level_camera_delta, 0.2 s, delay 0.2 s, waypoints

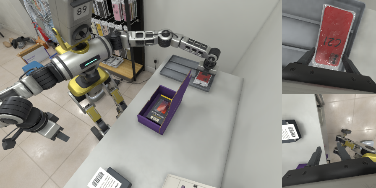R -342 501 200, 5 100 5, -91 2 42, 51. L 401 672 663, 9 99 15, 85 0 -53, 85. Base. Camera 702, -3 78 62, 100 4 0

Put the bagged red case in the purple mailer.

R501500500500499499500 L500490500500499500497 B500500500
